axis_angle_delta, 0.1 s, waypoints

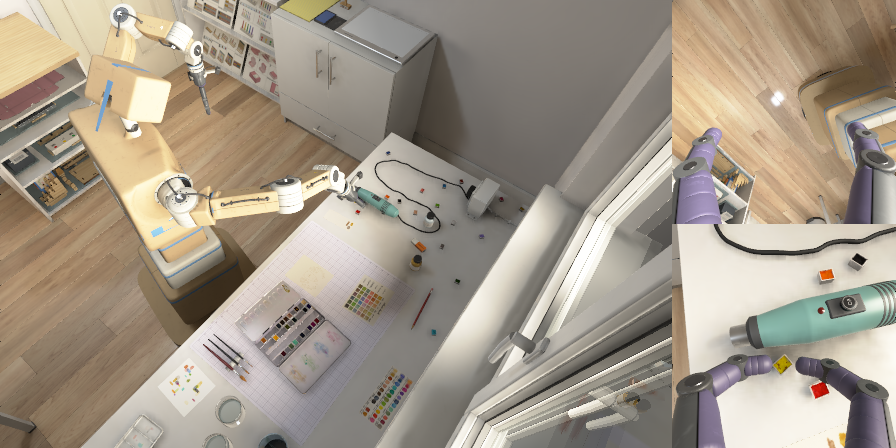R 630 -381 26, 53 0 -85, -2 -100 -1, 21, tips 0 -19 130, 0 18 131. L 370 292 192, 0 0 -100, -34 -94 0, 126, tips 0 75 146, 0 -74 147. Base. Camera -97 -1113 1406, 35 42 -84, 79 -62 2

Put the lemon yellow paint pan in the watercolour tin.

right position: 0.0 0.0 -0.3; rotation: 0.25 -0.26 -0.93 0.3; gripper: 1.6; thumb: 0.0 0.3 -0.1; index: 0.0 -0.4 -0.1
left position: 0.0 0.0 0.0; rotation: -1.00 0.01 -0.09 0.1
base: 0.0 0.0 0.1
